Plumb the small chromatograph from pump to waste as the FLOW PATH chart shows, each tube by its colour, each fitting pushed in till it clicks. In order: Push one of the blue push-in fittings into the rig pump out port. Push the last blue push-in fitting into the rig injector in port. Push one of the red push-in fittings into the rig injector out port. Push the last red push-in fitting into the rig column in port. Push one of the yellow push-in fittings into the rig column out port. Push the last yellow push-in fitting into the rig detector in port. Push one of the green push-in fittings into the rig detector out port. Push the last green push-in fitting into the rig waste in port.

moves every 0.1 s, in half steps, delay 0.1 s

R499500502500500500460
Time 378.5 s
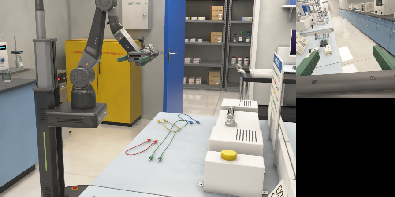C513 R475552658455507411411504545110e442481724

R510506515501498498460
R529518534504494497460
R549532556508488498500
R562542570514484496460
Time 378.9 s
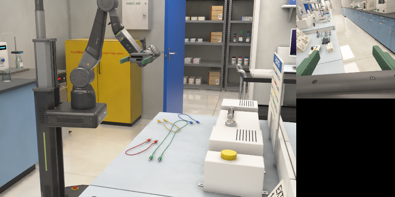C513 R480554663458509410409504542097e444482726

R567550574517482493460
R567554574517480493460
R567556574516480495500
R567556574516482495500
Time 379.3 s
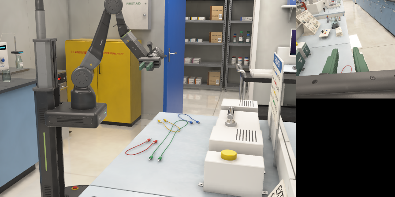C513 R495566679472521406404504529029e451484733

R567558574515484497500
R565560573517482498500
R565560573517482498500
R563560573517482498500
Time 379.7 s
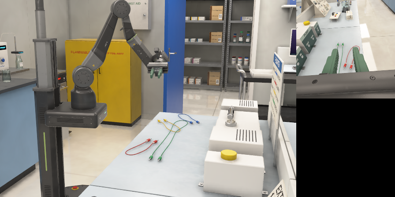C513 R509579696485532407401503517029e459490743

R563562573517482498500
R563562573517484498500
R563562573516484500500
R563562573516482500500
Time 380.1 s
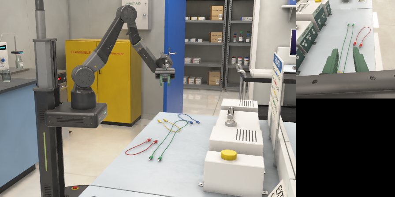C513 R524592712496543410400502505029e467496752

R563562573516480500500
R562562574518480501500
R561562573519480503500
R561564573519480503500
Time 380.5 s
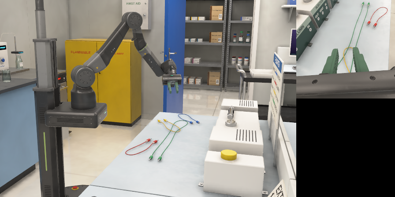C513 R538606729508554416400502491029e475505760

R563564573519478503500
R562562574520478504500
R554552565520480506500
R542540550514484503500
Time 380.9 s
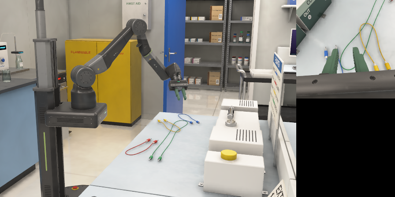C513 R551621745518565427403500476029e481515768

R525522529508490502500
hold
R500500500
hold
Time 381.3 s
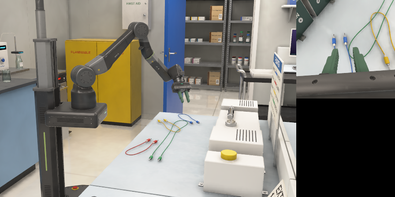C513 R556625751521569431405499470029e483519771

hold
hold
R497498496
R496496495
hold
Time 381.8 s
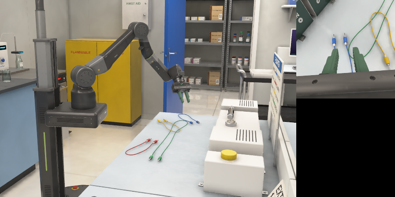C513 R556625750521569431405500470029e483519771

hold
R497500496
R502512483
R508528468
R514544453501498498500
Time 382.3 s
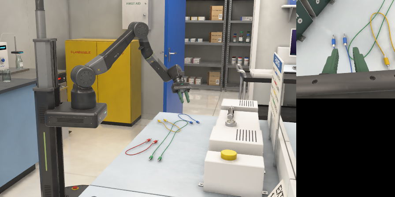C513 R556626749521569431405500470029e484519770

R518554441
R520556438500498500500
R519552440500496500500
R515538451
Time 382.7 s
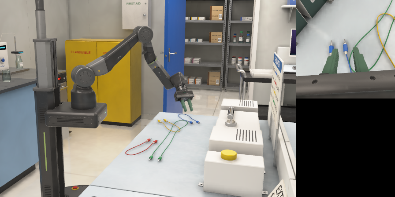C513 R560637738522569431405500469029e491526764

R510524464
R505510482
hold
hold
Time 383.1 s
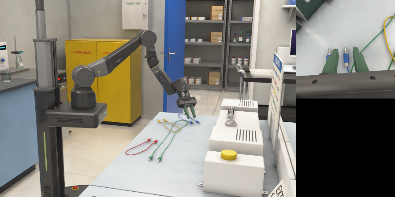C513 R563644730523569432405500468029e496530760

hold
hold
R497514501
R498530504500498500500
R499534502
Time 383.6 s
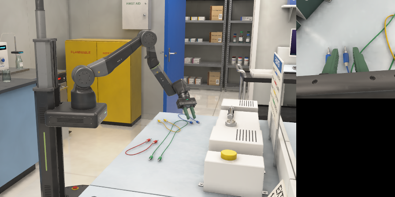C513 R563646730523569432405500468029e496531760

R500524500
R498518499
R498512499
hold
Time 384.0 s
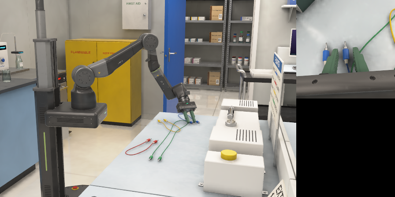C513 R563651730524569432406500467029e498536761

hold
hold
R496504498503500499471
hold
hold
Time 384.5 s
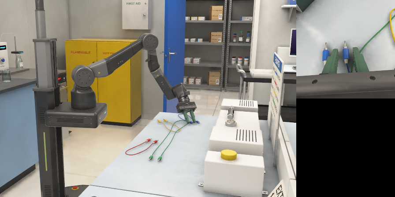C513 R563651730524569432406500467027e499536761

hold
hold
hold
hold
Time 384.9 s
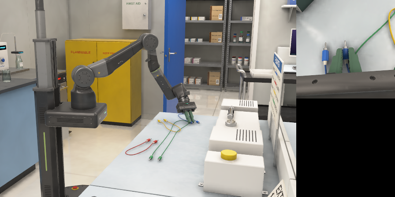C513 R563651730524569432406500467012e499536761

hold
hold
hold
hold
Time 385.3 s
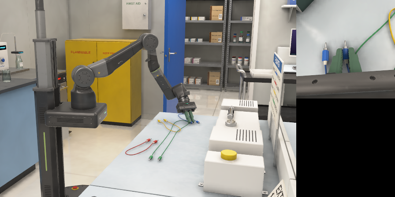C513 R563651730524569432406500467012e498536761

R495480479
R491458457500498500500
R484442432500490500500
R480442414502484501500
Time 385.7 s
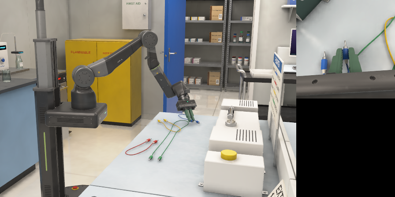C513 R562646724525569433406500465012e497532758

R477450404501480503500
R474460400503478504500
R473468399503480506500
R472472396502484508500
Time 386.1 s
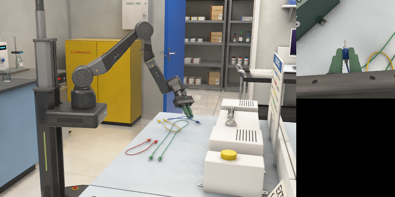C513 R558636704533571438413498451012e492518740

R472478396504486509500
R472482396508486511500
R472486396509484512500
R474490395509482509500
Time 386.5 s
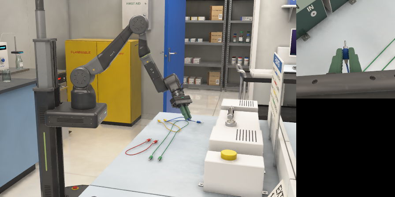C513 R552632681534576445419494442012e486510722

R476492396508480506500
R476494396509478505500
R479494396511478501500
R482496395510476498500
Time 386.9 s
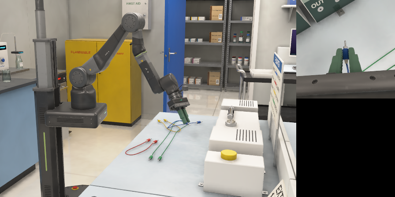C513 R547630658538582456429495429012e479507704

R486498395506474497500
R488500400506474494500
R491500425503480495500e484516449
R495498450498486495500e498512478
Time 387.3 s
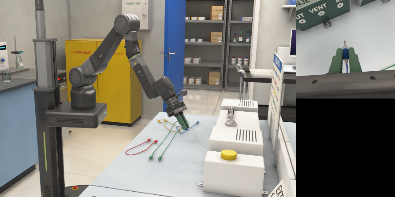C513 R544631635547583469444501417012e472509685

R500496466498490495500
R497500467498492495500
R497500464498492495500
R499500456498490495500
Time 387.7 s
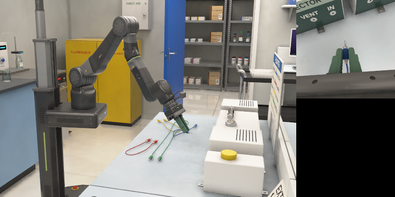C513 R544631627553580472451502413012e471512680

R501502430496484491500
R505508405494476486500
R517512396492474485500
R524512404491478484500
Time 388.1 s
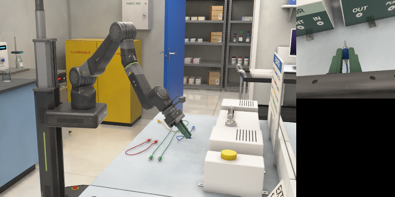C513 R546633610562575478464502407012e468519668

R528512427493486487500
R527508453495494493500
R516502479
R504498497
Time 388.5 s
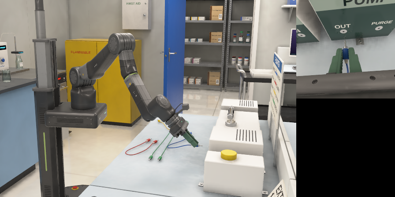C513 R552636596569570481472501404012e467532657

hold
hold
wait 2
R500498504
R499498506
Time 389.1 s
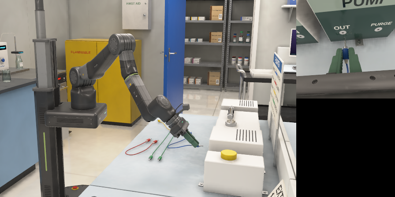C513 R552636596569570480472500404012e467532656

hold
hold
hold
R511510501
R520522501
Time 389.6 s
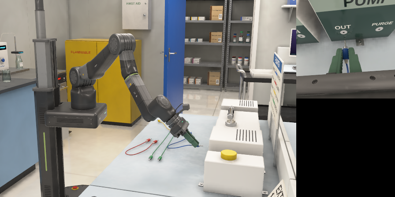C513 R552636596569570480472500404012e467532657

R523524499
R522514498498500499500
R512506499
hold
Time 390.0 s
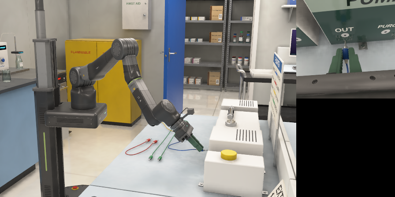C513 R557641596569570480472500404012e471538656

hold
hold
R507498499
R516498495
R516498495
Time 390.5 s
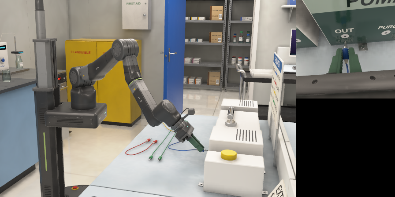C513 R558641595569569480472500404012e471539656

R513498498
R515496497
R518496496
R522496493
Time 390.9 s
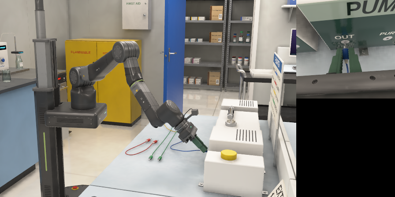C513 R561641594569570480472500404012e472541655

R523496494
hold
hold
R519496494
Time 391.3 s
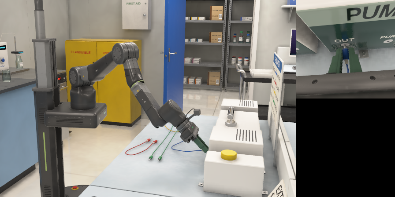C513 R563641594568571481472500404012e472543654

hold
hold
hold
hold
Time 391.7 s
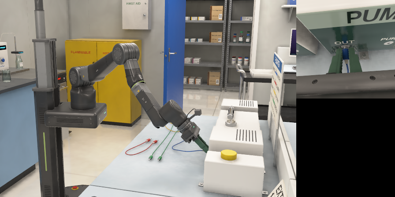C513 R564641593568571480472500404012e472543654

R517496498
R520496497
R522496496
R523496494
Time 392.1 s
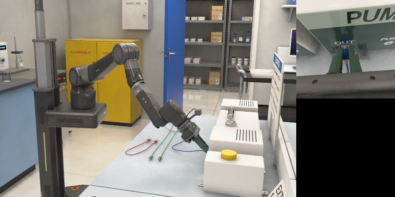C513 R564641593568571480472500404012e472543654

hold
hold
R515496497
R510496498
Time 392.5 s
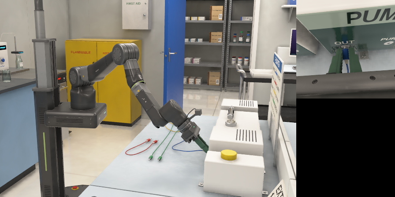C513 R564641593568571481472500404012e472544654

R502496501
R496496503
R495496504
hold
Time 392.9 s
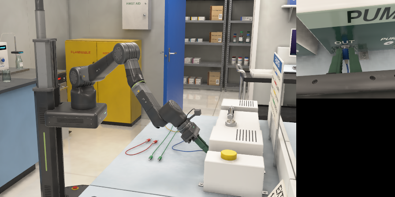C513 R563641593569570480472500404012e473542655

hold
R497496505501498498516
hold
hold
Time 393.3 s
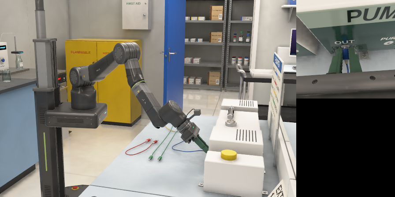C513 R563641594569569480472500404012e473542655

hold
hold
hold
hold
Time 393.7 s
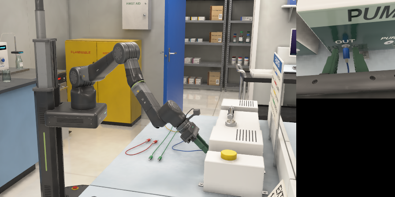C513 R563640594569569480473500404028e472542655

hold
hold
R482474513
R465454527499496502500
R464448542499482502500
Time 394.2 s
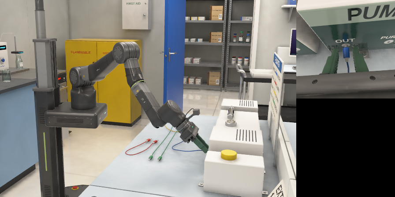C513 R562639595570569481473501404028e472540655

R473462551500468500500
R481470556500462500500
R486476560500460500500
R489482567502460501500
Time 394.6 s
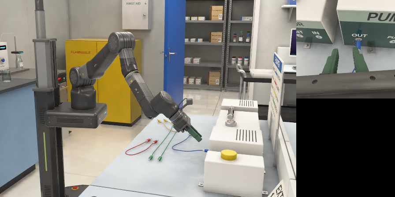C513 R556630604572569494492500400028e466530657

R490484570502460501500
R493488573500460500500
R493492576500460500500
R497496578500460500500
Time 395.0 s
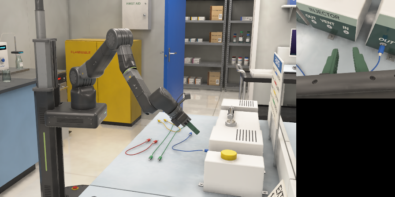C513 R554627619570570515521500402028e464526659

R498500580500460500500
R499504581500460500500
R499504579503460499500
R499508579503462499500
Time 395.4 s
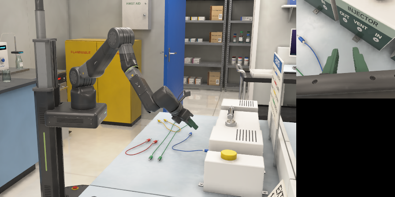C513 R554627636563570534548499412028e466525661

R500512577500462500500
R500514575500462500500
R498516572500462500500
R497518569500460500500
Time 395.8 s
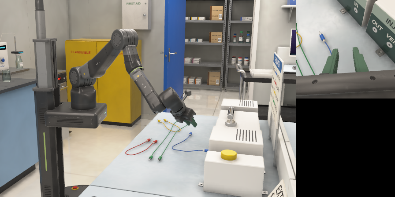C513 R554630652550570551571500430028e471528663

R497520564500460500500
R497522560500462500500
R494524554500464500500
R494522545500470500500
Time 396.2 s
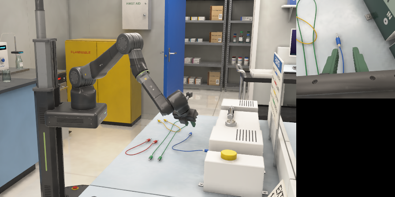C513 R553635666533570563589500454028e477532665

R494520533500478500500
R496510520
hold
hold
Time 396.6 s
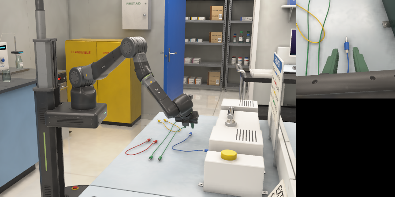C513 R553639673522570568595500469028e481536667

hold
R507512517500502500500
R513528534502504501500
R513538539502506501500
